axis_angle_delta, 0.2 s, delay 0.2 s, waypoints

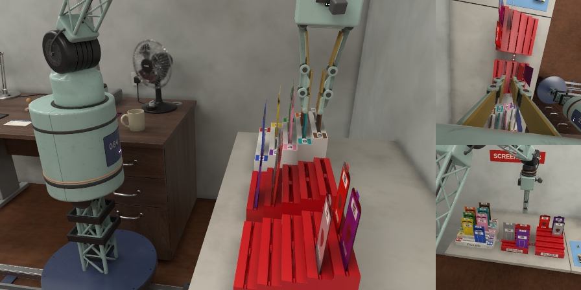R 806 -357 304, -3 2 -100, -100 -1 3, 18. Base. Camera 731 -1137 535, -16 90 -40, 99 17 0

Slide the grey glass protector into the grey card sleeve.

position: 1.1 -10.9 -0.8; rotation: -0.37 -0.93 -0.05 2.4
base: 0.0 0.0 0.0
